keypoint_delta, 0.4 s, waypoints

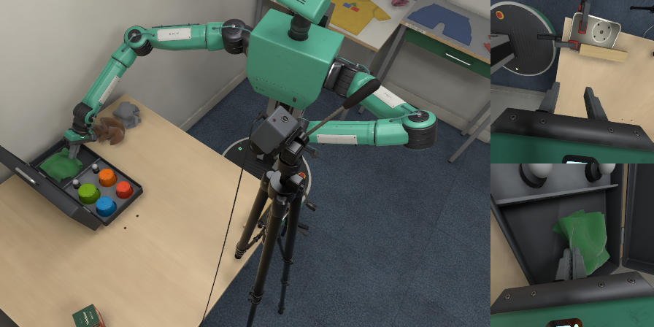R -602 1374 968, -33 82 -46, -47 -57 -68, 3. L 255 1172 852, -17 98 5, -54 -4 -84, 43. Base. Camera 1418, 9 81 58, 99 -11 0

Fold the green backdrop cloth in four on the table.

R506511508502503504498498498 L500500500 B500500500
